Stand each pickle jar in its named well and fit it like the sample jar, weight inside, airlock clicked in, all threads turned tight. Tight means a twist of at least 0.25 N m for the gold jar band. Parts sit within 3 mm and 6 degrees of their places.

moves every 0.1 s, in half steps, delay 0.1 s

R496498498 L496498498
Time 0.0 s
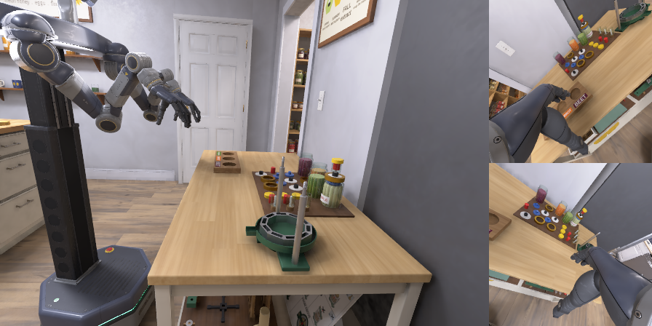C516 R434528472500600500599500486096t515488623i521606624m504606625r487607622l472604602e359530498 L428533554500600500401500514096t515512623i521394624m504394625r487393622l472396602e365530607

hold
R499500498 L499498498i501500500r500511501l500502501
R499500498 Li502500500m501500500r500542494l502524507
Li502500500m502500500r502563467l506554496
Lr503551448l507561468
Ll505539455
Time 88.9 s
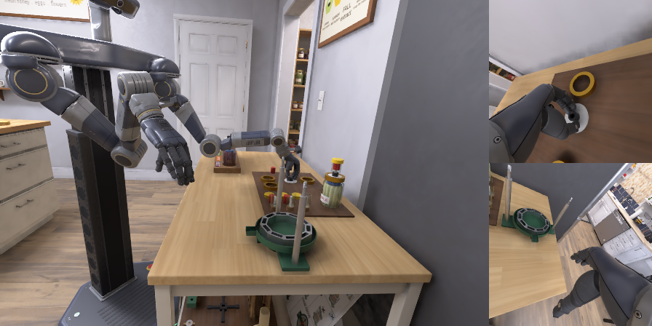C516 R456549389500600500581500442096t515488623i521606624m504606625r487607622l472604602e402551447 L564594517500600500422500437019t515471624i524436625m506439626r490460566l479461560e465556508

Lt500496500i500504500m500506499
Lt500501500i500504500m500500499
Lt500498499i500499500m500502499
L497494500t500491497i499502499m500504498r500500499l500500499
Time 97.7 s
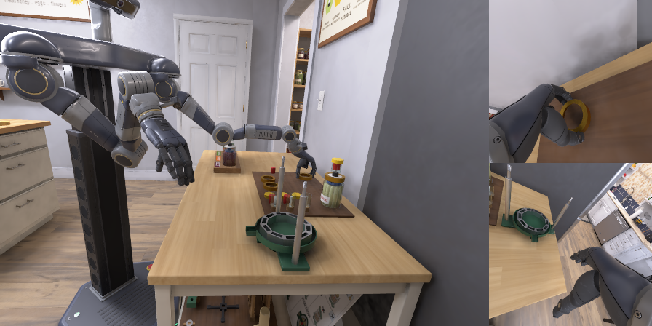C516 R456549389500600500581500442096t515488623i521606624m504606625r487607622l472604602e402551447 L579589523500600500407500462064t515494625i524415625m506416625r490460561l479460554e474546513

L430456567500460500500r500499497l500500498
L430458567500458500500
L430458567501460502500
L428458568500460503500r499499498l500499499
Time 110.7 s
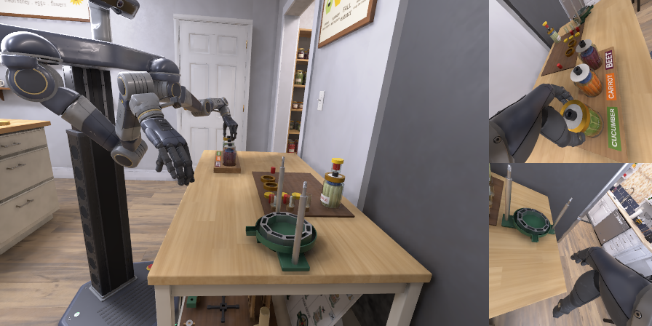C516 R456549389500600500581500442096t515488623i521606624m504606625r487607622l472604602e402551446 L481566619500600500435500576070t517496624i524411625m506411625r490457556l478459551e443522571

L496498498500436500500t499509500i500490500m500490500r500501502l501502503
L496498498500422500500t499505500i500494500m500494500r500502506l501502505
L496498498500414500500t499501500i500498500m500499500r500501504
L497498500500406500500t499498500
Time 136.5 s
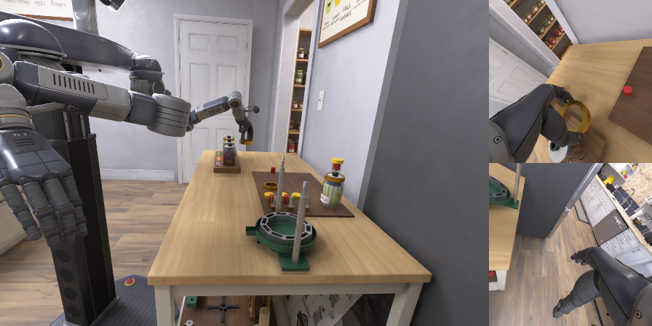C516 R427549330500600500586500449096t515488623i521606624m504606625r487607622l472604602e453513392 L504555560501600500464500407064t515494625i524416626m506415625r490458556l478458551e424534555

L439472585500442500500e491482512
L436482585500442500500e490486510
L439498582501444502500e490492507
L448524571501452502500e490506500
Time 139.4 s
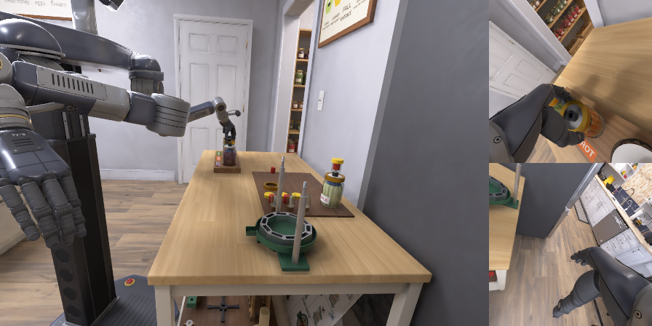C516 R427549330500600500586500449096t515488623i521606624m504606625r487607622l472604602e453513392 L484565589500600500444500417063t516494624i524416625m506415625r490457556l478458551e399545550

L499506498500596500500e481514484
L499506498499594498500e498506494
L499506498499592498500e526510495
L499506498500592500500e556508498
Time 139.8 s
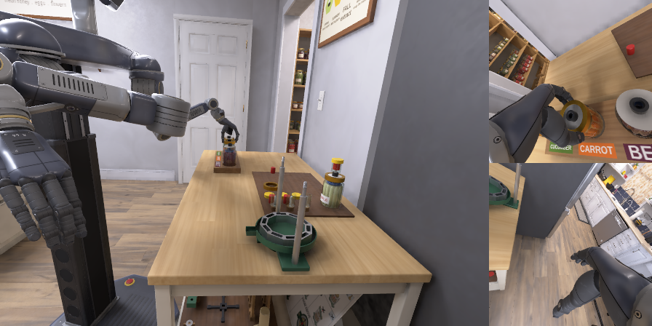C516 R427549330500600500586500449096t515488623i521606624m504606625r487607622l472604602e453513392 L484565589500600500404500473064t516494624i524416625m507415625r490457556l478458551e400547548

L499506498500596500500e571494505
L499508498500598500500
L499508498500596500500
L499506498500586500500
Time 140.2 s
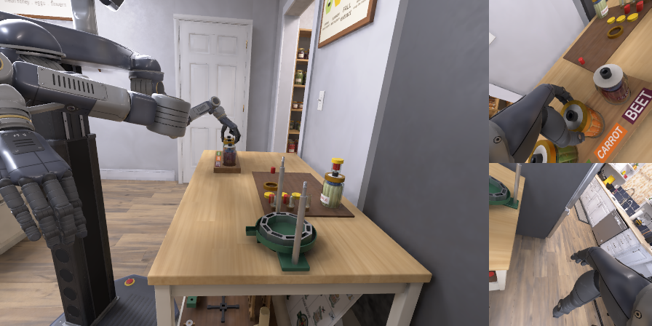C516 R427549330500600500586500449096t515488623i521606624m504606625r487607622l472604602e453513392 L484565589500600501410500544064t516494624i524416625m507416625r490457556l478458551e412540553

L499506498500574500500
L499506498499546498500
L499504498497518500500
hold
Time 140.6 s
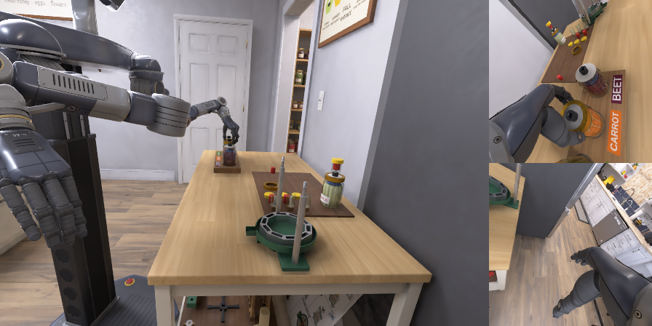C516 R427549330500600500586500449096t515488623i521606624m504606625r487607622l472604602e453513392 L484565589501600500431501573064t517494624i524416625m507416625r490457556l478458551e419532557

Lt501456491
Lt500462494i497519498m500517497
Lt500484499i499508499m500507499
L499500498500500500500t500501500i500499500m500499500
Lt500502500i500498500m500498500
L497498500500498500500t500502500i500497500m500497500
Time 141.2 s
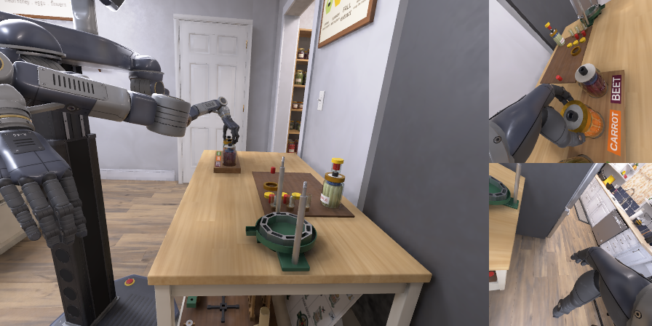C516 R427549330500600500586500449096t515488623i521606624m504606625r487607622l472604602e453513392 L484565589500600500431500573068t517497624i524414625m507414625r490457556l478458551e419532557

L497496500500478500500t500503500i500496500m500496500
L496496498502450499500t500508499i500490500m500491500r500502504l500501503e461540484
L496498498502428499500t499506500i500492500r500501503
L496498498500414500500t499502500r500502507l501502506
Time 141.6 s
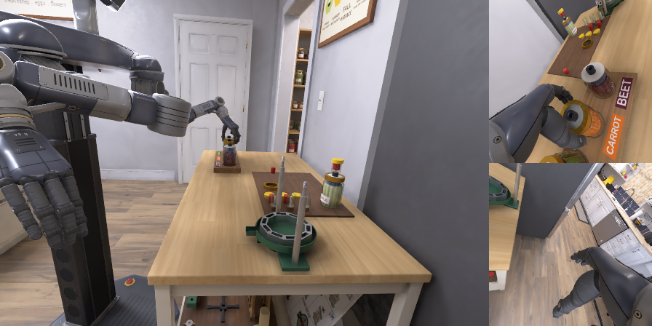C516 R427549330500600500586500449096t515488623i521606624m504606625r487607622l472604602e453513392 L484565589500600500411500545083t516504624i524405625m507406625r490458559l478459553e412540554

L499496496499408498500r500500504e486574443
L500496497499404498500t499498500r500500504l500500503e508574434
L497498500500404500500m499500500r500500502l500500502
L497498500501406502500r500500502l500500502
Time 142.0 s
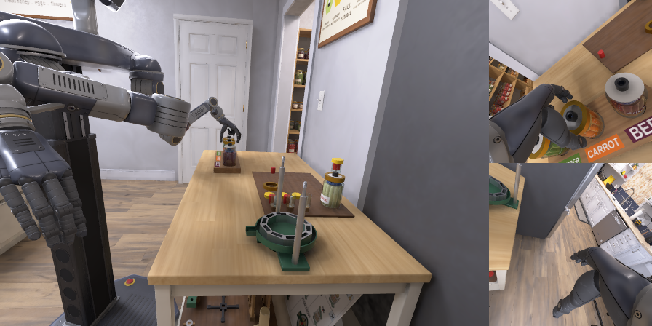C516 R428549330500600500586500449096t515488623i521606624m504606625r487607622l472604602e453514392 L484565589500600500403500475083t515502624i524404625m507404625r490459564l478460558e411555541

L496498498500406500500
L498498497500406500500r500501501
L499498498501406502500r500501501
L499498498500406503500
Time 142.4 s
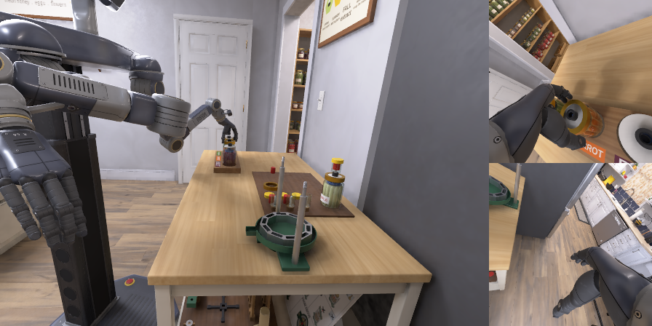C516 R427549330500600500586500449096t515488623i521606624m504606625r487607622l472604602e453513392 L483564589501600500445500417083t515502624i524404625m506404625r490459565l478461559e415559534

L499498498498406501500e547486503
L499498498501406502500r500500501
L499498498501414502500
L499498498500428503500
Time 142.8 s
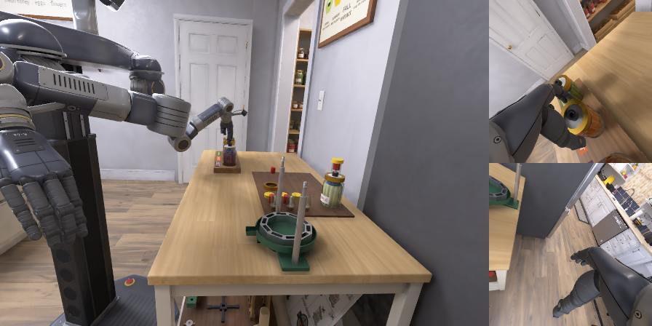C516 R427549330500600500586500449096t515488623i521606624m504606625r487607622l472604602e453513392 L483564589501600500511500401083t515502624i524404625m506404625r490460566l478461559e426556534

L498498497500456503500
hold
L499498498500498500500
hold
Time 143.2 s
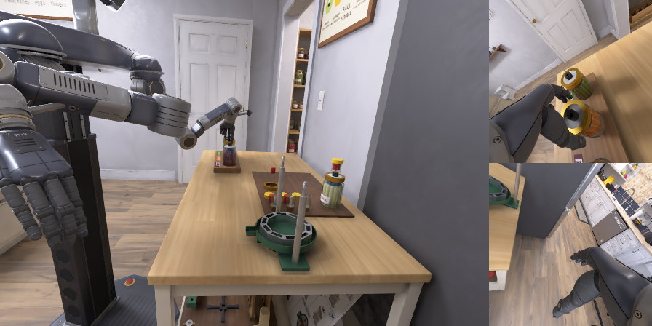C516 R427549330500600500586500449096t515488623i521606624m504606625r487607622l472604602e453513392 L483564589500600501531500405083t515502624i524404625m506404625r490460566l478461559e430554535

Lt500496500i500504500m500503500
L499500498t500488500i500512500m500511500
L502502499t500487500i500513500m500512500
Lt500488500i500511500m500512500
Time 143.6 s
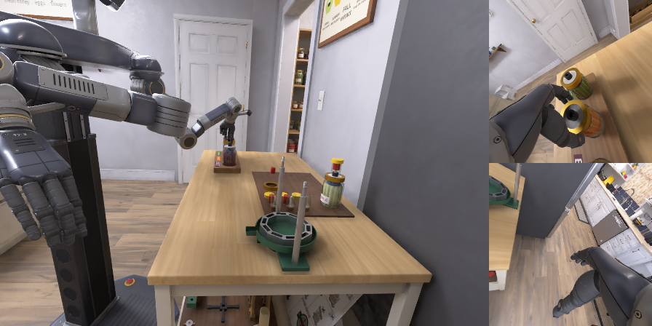C516 R427549330500600500586500449096t515488623i521606624m504606625r487607622l472604602e453513392 L484565589500600500531500405067t515494624i524413625m506412625r490460566l478461559e430554535

L499500498t501489500i499505500m500504499r500500499
Lt502472497i498512500m500511498r500500497l501500498
L499500498500502500500t503457491i498520498m500518496
L499504498500526500500r500500497l501500497e480508503
L499508498500556500500t503456490i498524497m500522496r500500497
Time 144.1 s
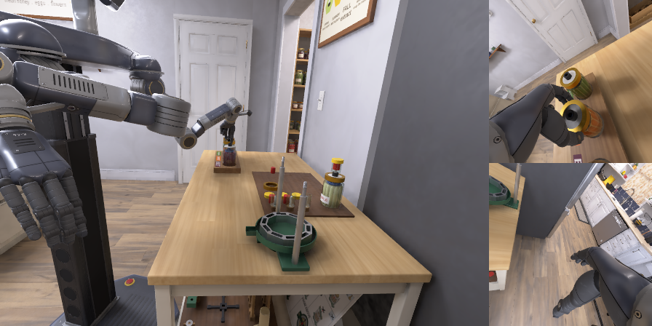C516 R427549330500600500586500449096t515488623i521606624m504606625r487607622l472604602e453513392 L484565589500600500528500404064t515492624i524414625m506413625r490460564l479461557e429554535

L498508497498582501500t504457490r500500497l500500498
L498508497498598501500r500500497l500500498
L498508497498606501500e439518495
L498508497499608498500t504458490r500499497l500499498e448506506
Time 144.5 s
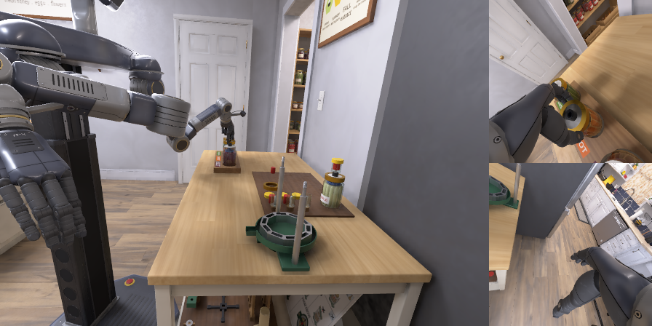C516 R427549330500600500586500449096t515488623i521606624m504606625r487607622l472604602e453513392 L484565589500600500464500407063t515492624i524414625m505413625r490460560l479460555e417559534

L498508497499606498500t504459491i499522498m500521496l500499498e461496514
L499508498500606500500t504460491m500520496r500499498l500499498e473484527
L499508498498608501500t503461492i499521498r500499498l500499498
L496508498497608500500t503462492i498520498m501519497
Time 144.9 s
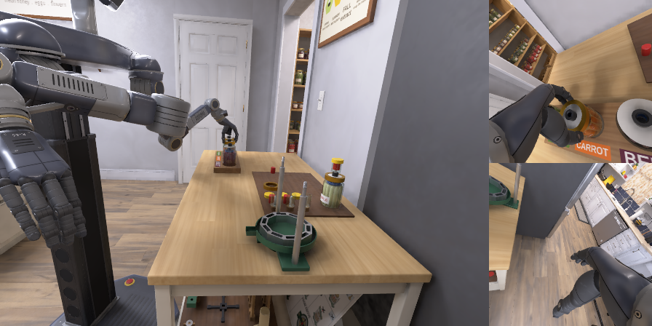C516 R427549330500600500586500449096t515488623i521606624m504606625r487607622l472604602e453513392 L484565589500600501408500461063t515492624i524414625m505413625r490459558l479459552e411555540

L497510500497608500500m501518497r499499499l500499499
L499508498497606500500t503463493i498519498r499499499
L498508497499596498500
L498508497500582500500
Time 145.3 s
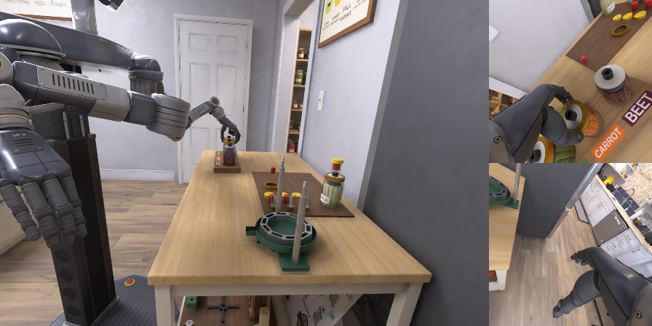C516 R427549330500600500586500449096t515488623i521606624m504606625r487607622l472604602e453513392 L484565589500600500408500539064t515493624i524415625m506414625r490458556l478458551e415542552

L499506498500552500500
hold
L498506497t503461492r500499500
hold
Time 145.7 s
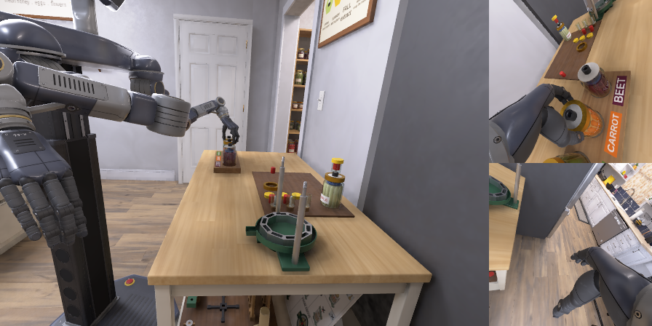C516 R427549330500600500586500449096t515488623i521606624m504606625r487607622l472604602e453513392 L483565589501600500424500565064t515493624i524415625m506414625r490457556l478458551e419537555

Lt502467495i499517499m500515498
L498504497t501486499i499507500m500507499
L498502497t500501500i500499500m500499500r500501500
L498500497t500502500i500498500m500498500
Lt500502500i500497500m500497500
L499498498500476500500t500502500i500496500m500496500
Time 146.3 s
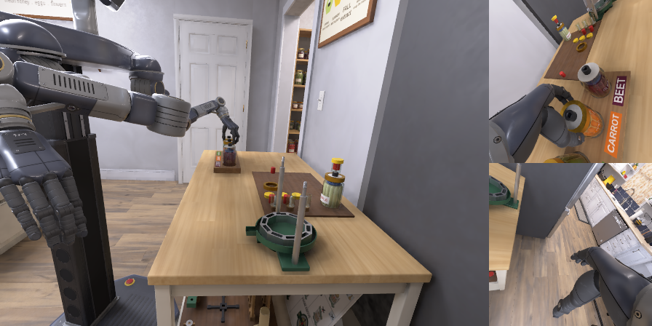C516 R428549330500600500586500449096t515488623i521606624m504606625r487607622l472604602e453513392 L484566589500600500424500565069t515496624i524413625m506412625r490458556l478458551e419537555

L499496498500444500500t500509499i500490500m500490500r500501502l501502502
L496496498500418500500t500509500i500493500m500493500r500502506l500501503e460560463
L496496498500402500500t500504500m500497500l501502506
L499498498500396500500l500500504
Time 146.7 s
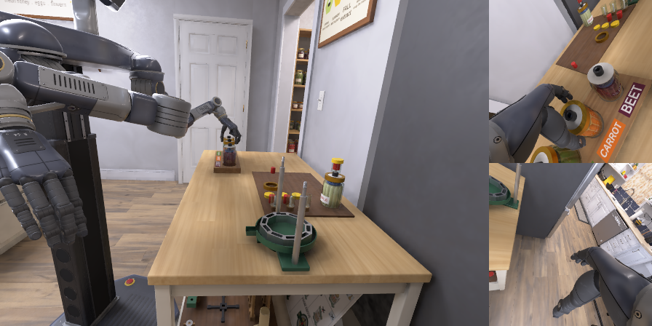C516 R427549330500600500586500449096t515488623i521606624m504606625r487607622l472604602e453513392 L483565589500600500403500523086t515505624i524404625m506404625r490460560l478459553e411549547

L499498498500396500500t500497500r500500502l500500502e506556438
L499498498500396500500r500500502l500500502
L499498498500394500500r500500502
L499498498501394502500r500500502
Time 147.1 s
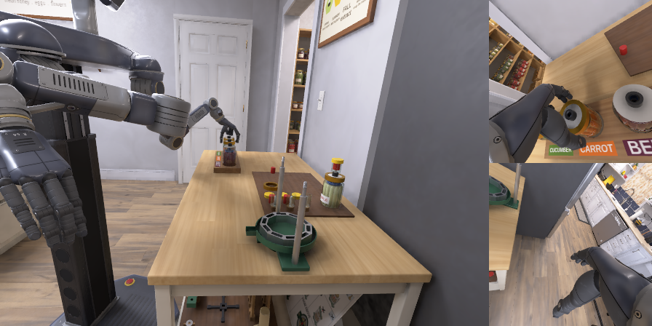C516 R428549330500600500586500449096t515488623i521606624m504606625r487607622l472604602e453513392 L484565589500600499416500446083t515502624i524404625m506405625r490460563l478460557e414559535

L499498498501394502500r500500502l500500501
L499498498501394502500
L500498500498396501500e554480510
L500498500498406501500l501501501
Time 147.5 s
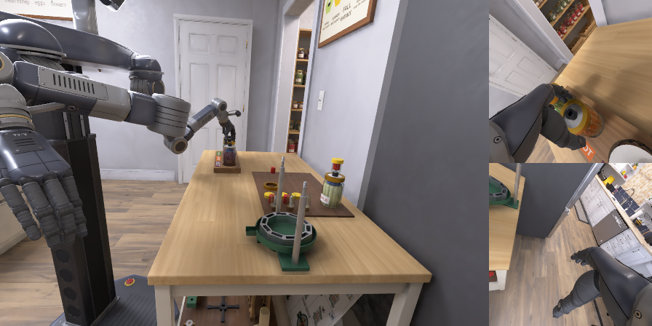C516 R427549330500600500586500449096t515488623i521606624m504606625r487607622l472604602e453513392 L484565589501600500482500402083t515502624i524404625m506405625r490460566l478460559e423558533

L497498500500420503500
L498498497501450502500
L498496497501482502500
hold
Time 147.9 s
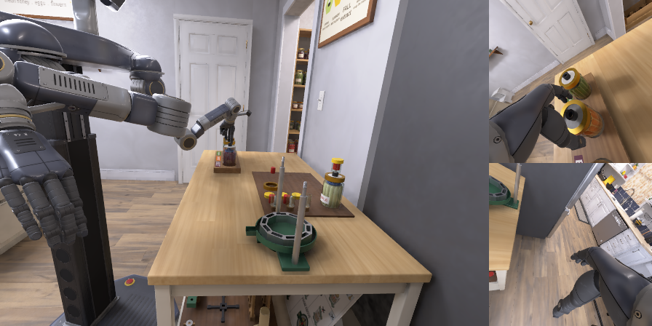C516 R428549330500600500586500449096t515488623i521606624m504606625r487607622l472604602e453513392 L484565589501600500531500405083t515502624i524404625m506405625r490460566l479461560e431554534

L499498498
L499500498t500496500i500503500m500503500
L500502500t500488500i500511500m500511500
L500504500t500487500i500512500m500512500
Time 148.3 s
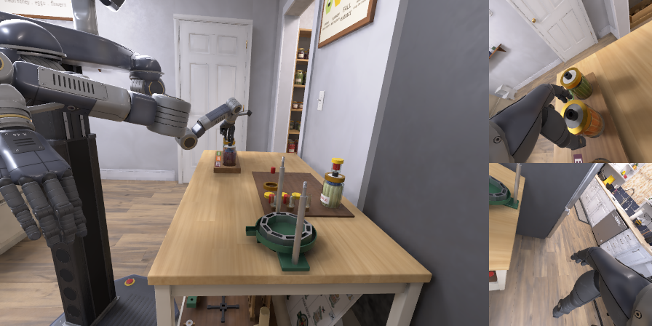C516 R427549330500600500586500449096t515488623i521606624m504606625r487607622l472604602e453513392 L484565589500600500531500405079t515500624i524406625m506406625r490460566l479461560e431554534

L500502500t500488500i500512500m500512500
Lt501489500i499504500m500504499l500500499
Lt502472497i499510500m500510498r500500497l500500498
L499500498500502500500t503457491i498518499m500518496l501500497
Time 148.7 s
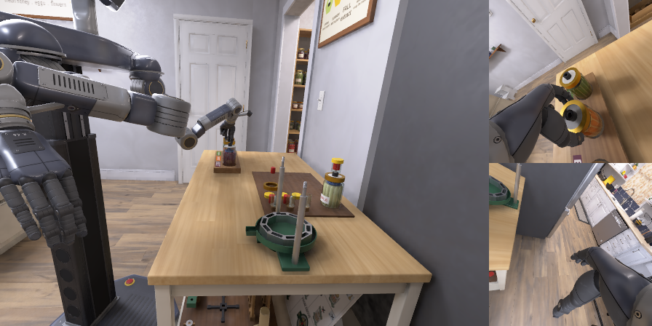C516 R427549330500600500586500449096t515488623i521606624m504606625r487607622l472604602e453513392 L484565589500600500531500405065t515493624i524413625m506413625r490460565l479461559e431554534

L499502498500524500500t503457491i498519498r500500497
L499506498500554500500t504456489i498523497m500522495r500500497l501499497
L498508497499578498500r500500497e444526492
L498508497497594500500r500500497l500500498e438524494
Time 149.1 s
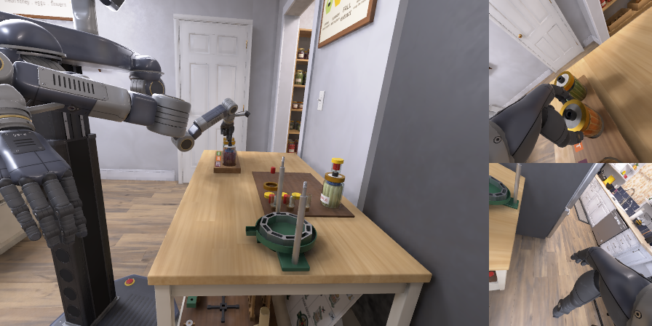C516 R427549330500600500586500449096t515488623i521606624m504606625r487607622l472604602e453513392 L484566589500600500495500400064t515491624i524413625m506413625r490460561l479460555e424558533

L499508498498602501500t504457490r500500497l500500498e445518496
L499508498500604500500t503459491i498522498m500522496l500500498e454510502
L498508497499602498500t503461491i499521498m500520496r500499498l500499498e462500513
L498508497499602498500t503463493i499519499m500519497r500499498e473488525
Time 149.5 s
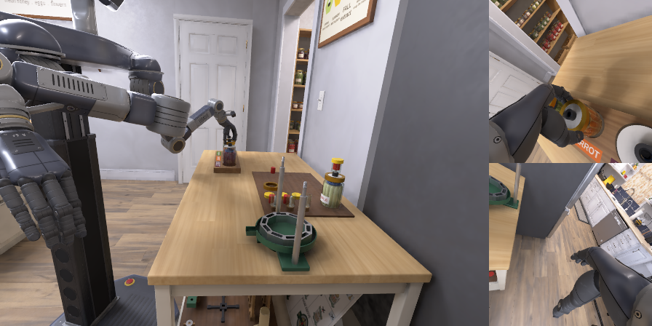C516 R427549330500600500586500449096t515488623i521606624m504606625r487607622l472604602e453514392 L484566589500600500427500432064t515492624i524413625m505413625r490460558l479460553e414559534

L498508497500604500500t503465493m501518497l500499499e483476535
L498508497500604500500t503466494i498518499r499499499l500499499e493464545
L498508497497602500500m500517497
L498508497497602500500t503465493m500518497r500498499l500499499
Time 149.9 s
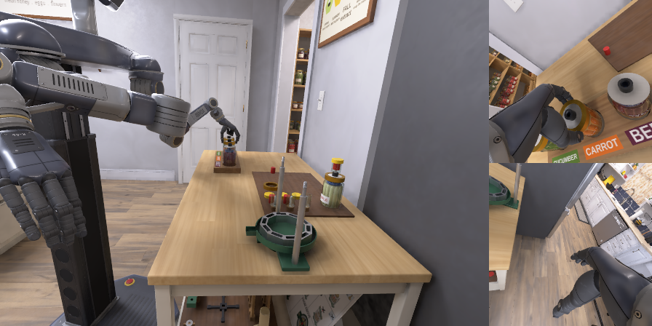C516 R427549330500600500586500449096t515488623i521606624m504606625r487607622l472604602e453513392 L483566589500600501400500503064t515492624i524413625m506413625r490459557l478459551e412551544

L499508496497594500500
L499506496497578500500t503462493i499519499m501519497
L498506497500548500500t503460492i499520498
L498506497500520500500t503459491m500519496
